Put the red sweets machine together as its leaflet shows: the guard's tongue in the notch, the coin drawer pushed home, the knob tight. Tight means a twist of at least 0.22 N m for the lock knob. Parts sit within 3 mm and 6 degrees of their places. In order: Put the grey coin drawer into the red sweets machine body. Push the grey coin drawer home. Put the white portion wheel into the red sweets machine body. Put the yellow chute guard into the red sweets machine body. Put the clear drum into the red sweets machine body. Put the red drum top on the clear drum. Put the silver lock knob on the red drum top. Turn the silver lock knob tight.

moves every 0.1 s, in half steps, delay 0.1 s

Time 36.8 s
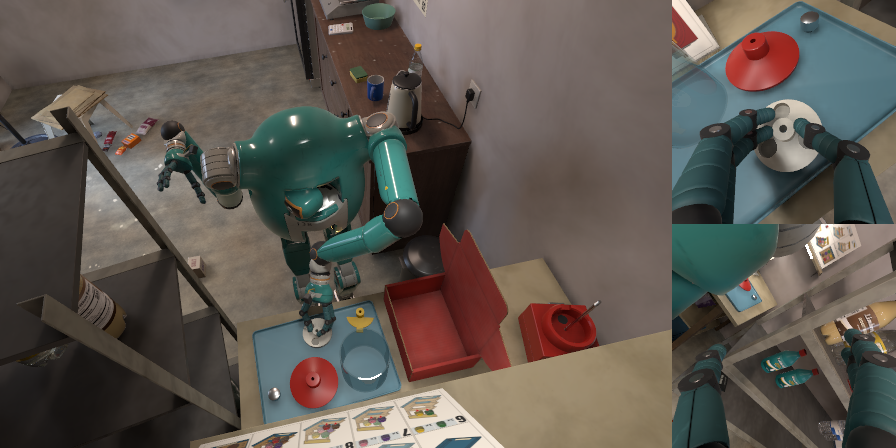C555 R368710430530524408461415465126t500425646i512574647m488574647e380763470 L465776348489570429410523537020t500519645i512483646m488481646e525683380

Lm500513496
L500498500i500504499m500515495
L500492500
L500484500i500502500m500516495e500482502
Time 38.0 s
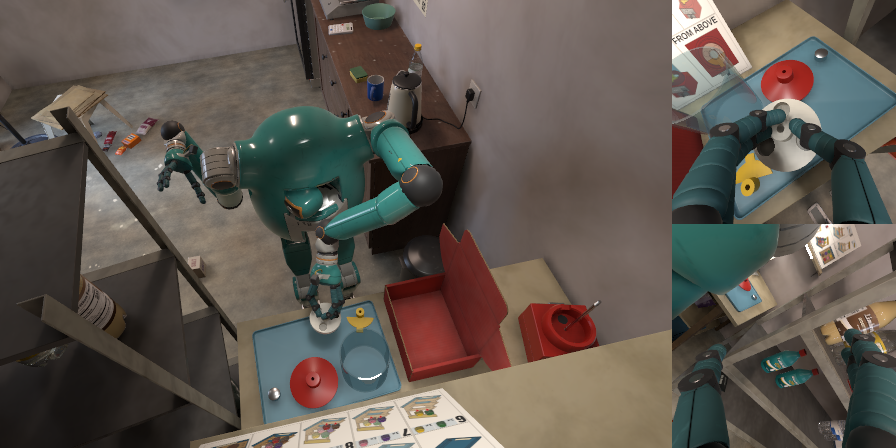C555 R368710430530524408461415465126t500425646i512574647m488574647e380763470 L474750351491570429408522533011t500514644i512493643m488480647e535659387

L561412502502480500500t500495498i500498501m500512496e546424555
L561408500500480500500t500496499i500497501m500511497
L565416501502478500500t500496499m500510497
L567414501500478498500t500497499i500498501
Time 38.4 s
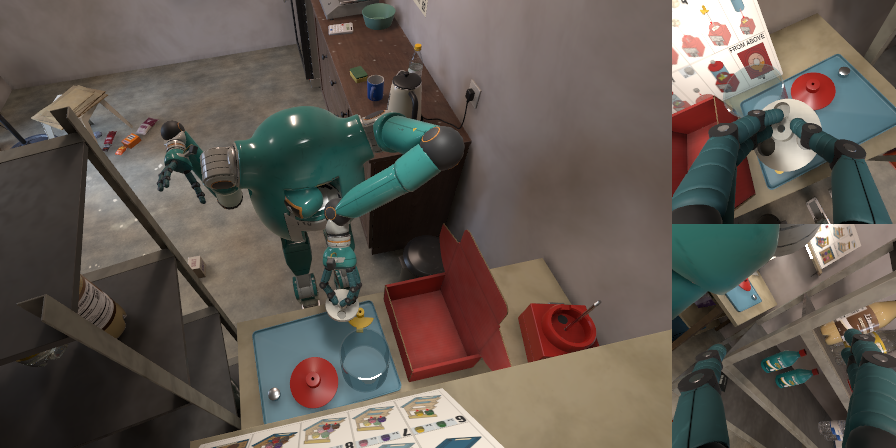C555 R368710430530524408460415465126t500425646i512574647m488574647e380763470 L486732351500571429405521521012t500515645i512492644m488481647e545643399

L569416503500478498500i500498501m500509497e540448570
L571418502500476500500t500497499
L573420502500476500500i500498500m500508497
L576422504500476498500m500509497
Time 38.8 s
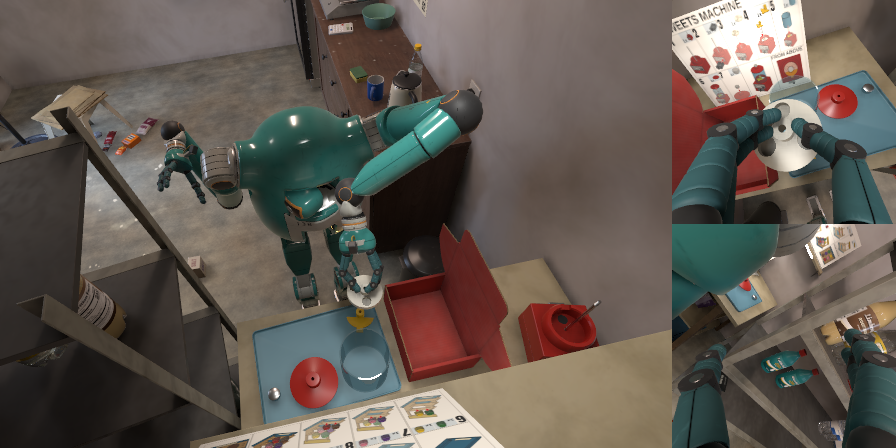C555 R368710430530524408461415465126t500425646i512574647m488574647e380763470 L503712352514571430402522503015t500517645i512489645m488481647e555632414

L580424505500476498500
L582428505500476498500t500494498i500501500m500510497e539488564
L584432506500478498500t500492497i500503499m500511496e535492563
L586436508498478498500t500491497e534500559
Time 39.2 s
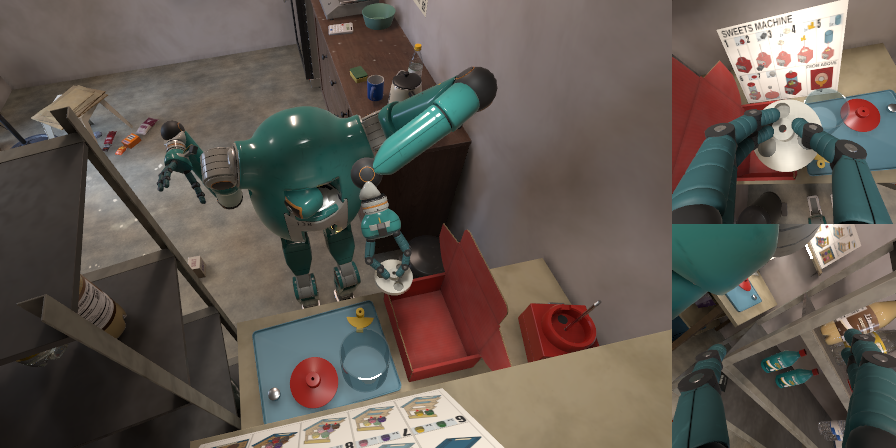C555 R368710430530524408460415465126t500425646i512574647m488574647e380763470 L518698353524570433403522488015t500517646i512488645m488482647e565629429

L591442509498476500500e539512552
L595448508500476500500t500492497e546526543
L597452510500478498500e543530539
L599462512500478498500t500494498m500510497e537526540
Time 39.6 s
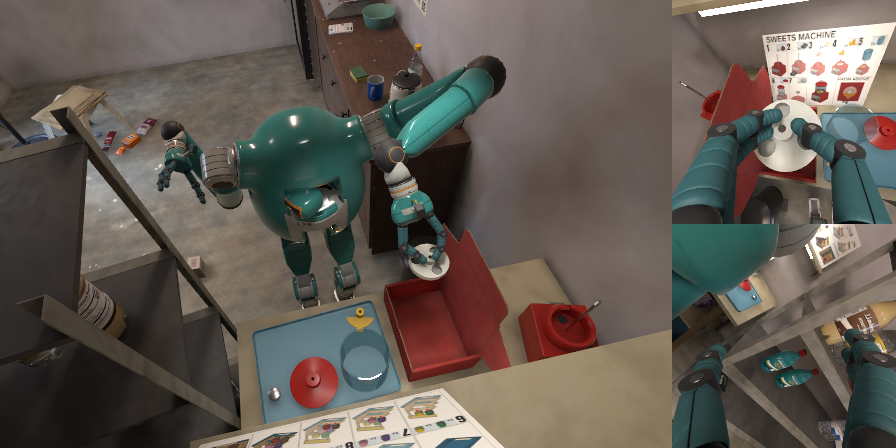C555 R368710430530524408460415465126t500425646i512574647m488574647e380763470 L539683355537570438407522470013t500516645i512490644m488481647e573631441

L602470515498478498500i500499501e534526543
L604478517498478500500t500495499e529526542
L606494517500478500500e531532537
L606500517500480498500t500495499i500499500m500509497e529532538
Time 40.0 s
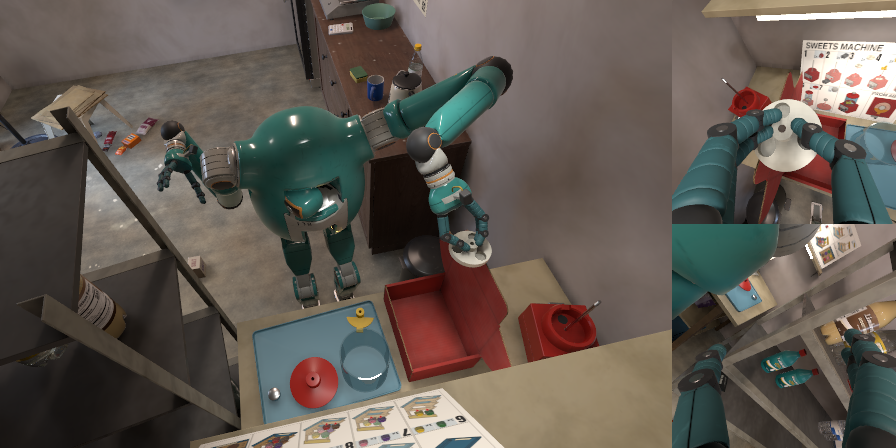C555 R368710430530524408461415465126t500425646i512574647m488574647e380763470 L562677358546570445413522456014t500516645i512490645m488481647e581638450

L605516519500480498500t500496498i500498500m500508497
L601524520500480500500t500497499m500507498
L599536520500480500500t500498499i500497501m500506498
L595544521500482500500t500496499i500499501m500507498
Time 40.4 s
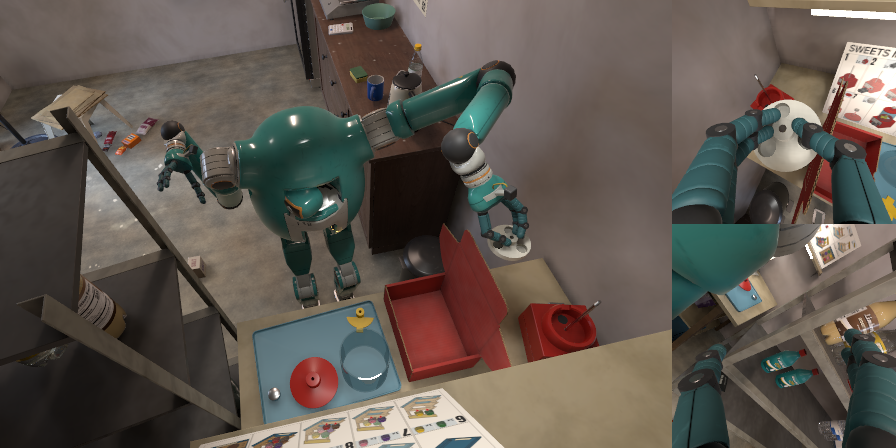C555 R368710430530524408461415465126t500425646i512574647m488574647e380763470 L584679363554570452421522443015t500517646i512488645m488482647e587645457

L590554519500486500500t500494498i500501500m500508497
L585560520500490498500m500509497
L572558518500494498500i500502499
L558548517m500508498
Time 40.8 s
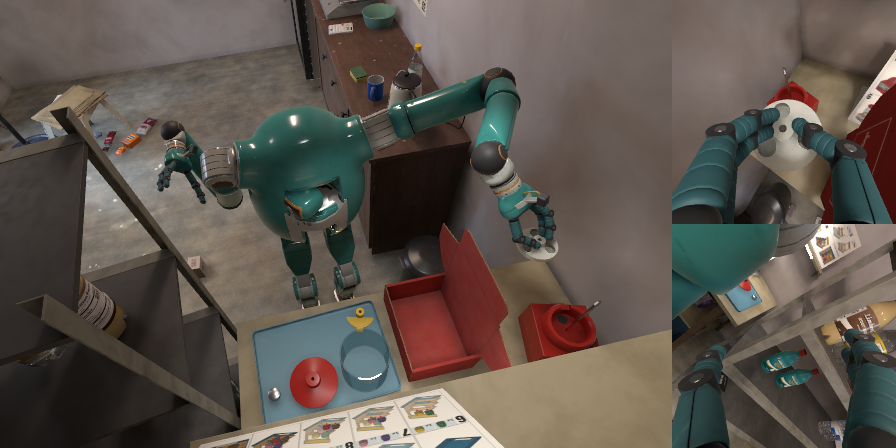C555 R368710430530524408461415465126t500425646i512574647m488574647e380763470 L604690368558570458427522435015t500517646i512488646m488482647e591654464

L540534511t500495498m500507498
L526522508i500499500
L511510502
L502502502500498500500m500508497
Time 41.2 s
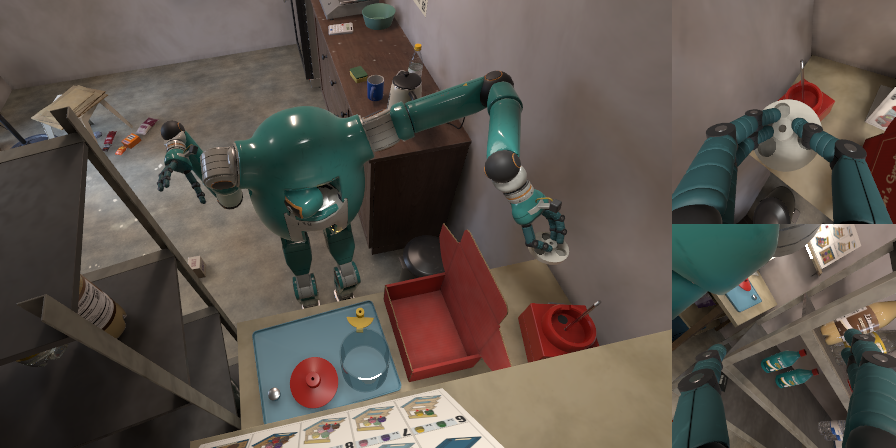C555 R368710430530524408461415465126t500425646i512574647m488574647e380763470 L613698370559569459428522435015t500517646i512488645m488482647e593659468

Lt500494498i500501500m500509497
Lt500493498i500502500m500510497
L501500496t500492497i500503499m500511496
L512500478
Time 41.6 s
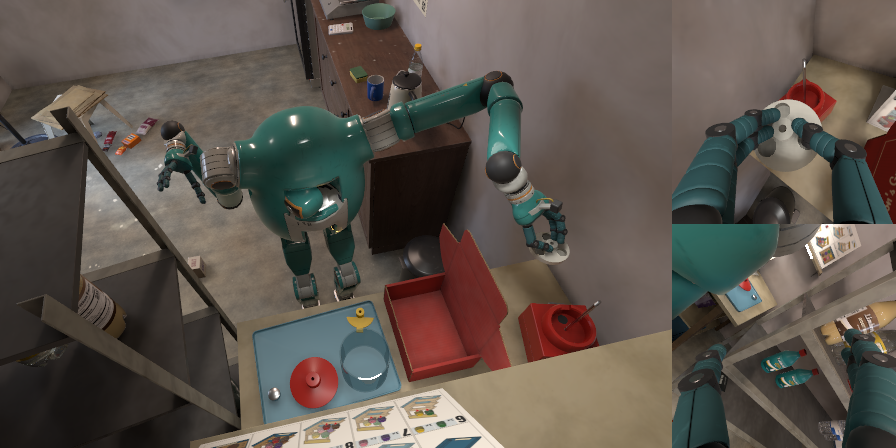C555 R368710430530524408461415465126t500425646i512574647m488574647e380763470 L614699371559569459428522434015t500517646i512488645m488482647e593659468

L524500460t500494498i500501500m500509497e492478467
L528500451t500495499i500499501
L529496453t500496499i500498501m500508498
L518498473
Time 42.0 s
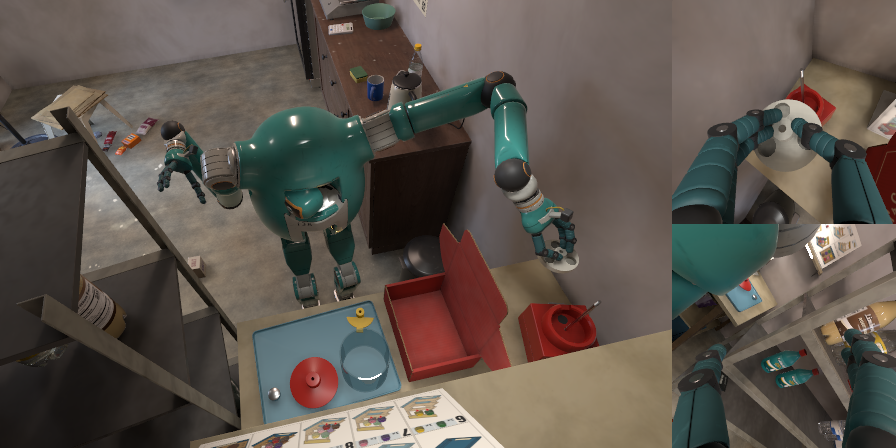C555 R368710430530524408461415465126t500425646i512574647m488574647e380763471 L618699363559570459428522434014t500517646i512490645m488482647e592655462

L505500491500502500500t500497499i500498501m500507498
Li500498501m500506498
Lt500498499i500497500m500505498
L502500498i500498500
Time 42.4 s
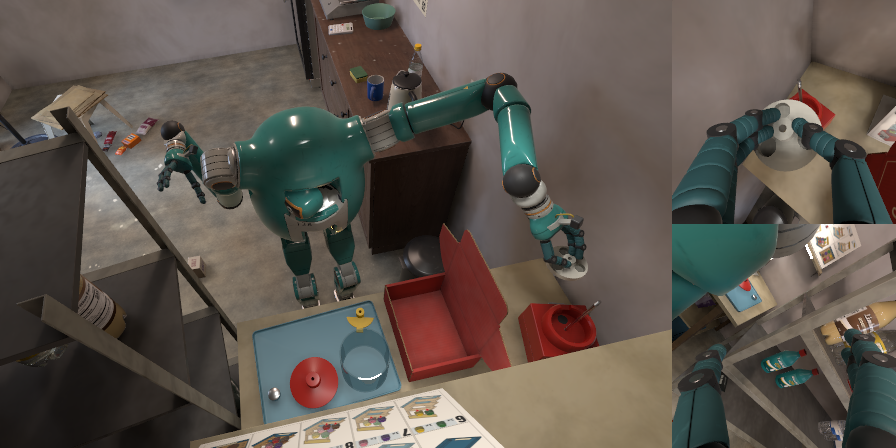C555 R368710430530524408461415465126t500425646i512574647m488574647e380763471 L621699360559570459428522434016t500517646i512488646m488482647e591654458

L509502490t500498499i500498500m500504499
L514502477500498498500t500496498i500501500m500506498
L527504457500494498500t500492497i500503499m500508497
L538506439502494500500t500489496i500506498m500511496
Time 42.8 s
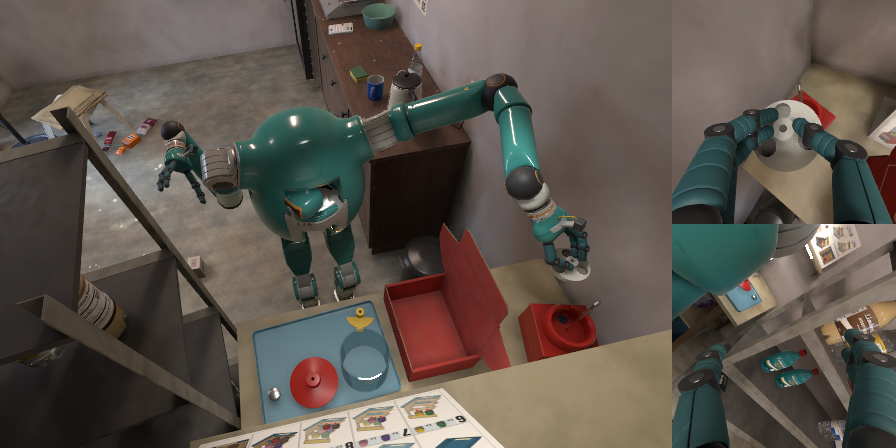C555 R368710430530524408461415465126t500425646i512574647m488574647e380763470 L622699358560569459428523434017t500518646i512486646m488482647e591653456

L543508430502494500500t500488496i500506498m500512496
L543508430m500513496
L537512441500498500500t500492497i500501499m500512496
L528516459500498500500t500494498i500498501m500511497
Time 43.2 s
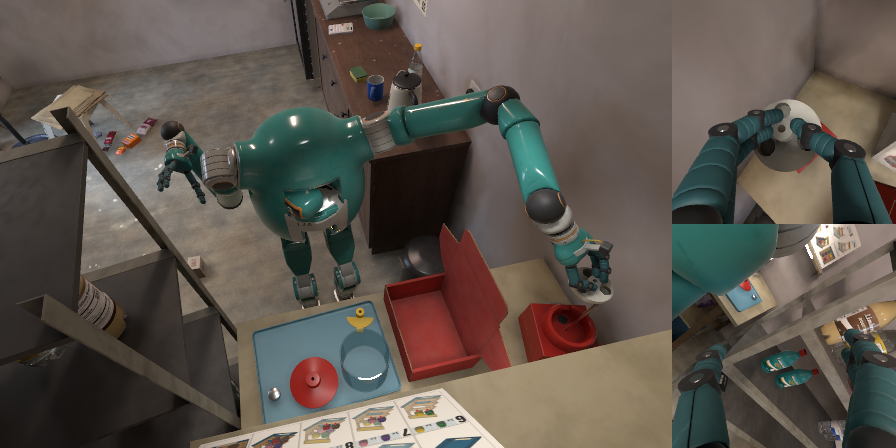C555 R368710430530524408461415465126t500425646i512574647m488574647e380763470 L631701344561570463431524431012t500515645i512492644m488481647e587652440

L514520477t500497499i500496501m500509497
L505520493t500498500i500496502m500508498
L500516500t500499500i500496502m500507498
L500510502i500497501
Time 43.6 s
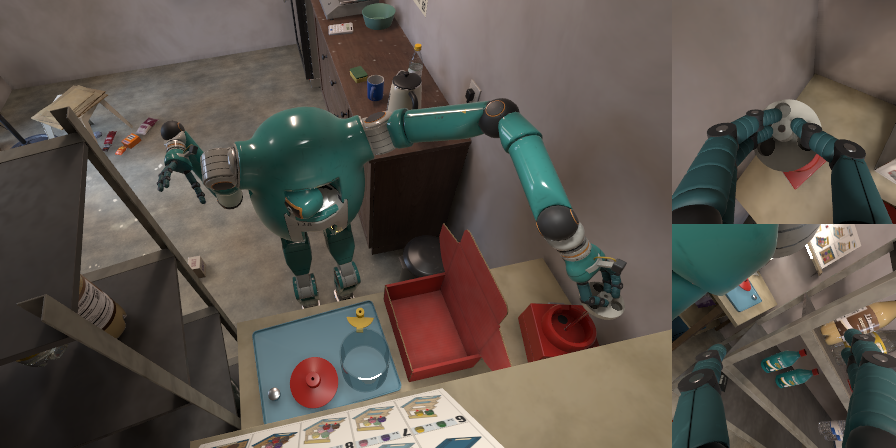C555 R368710430530524408461415465126t500425646i512574647m488574647e380763471 L635705338562570463432524431014t500516646i512489645m488481648e585654432

L500506500t500498499m500506498e497496496
Li500498500m500505498
hold
hold
